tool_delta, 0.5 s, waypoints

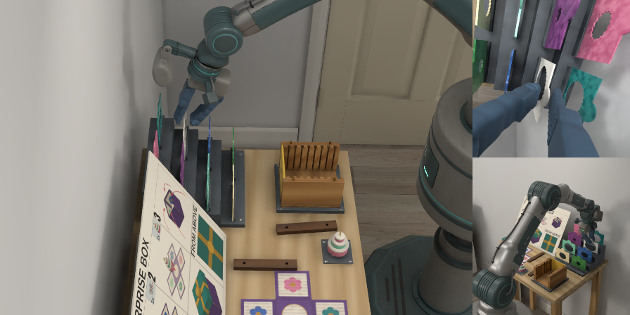R -96 1150 1236, -36 93 0, -93 -36 1, 18. Camera 2122, 2 72 69, 100 -2 0

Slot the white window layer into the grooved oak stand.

R500497505501499499482
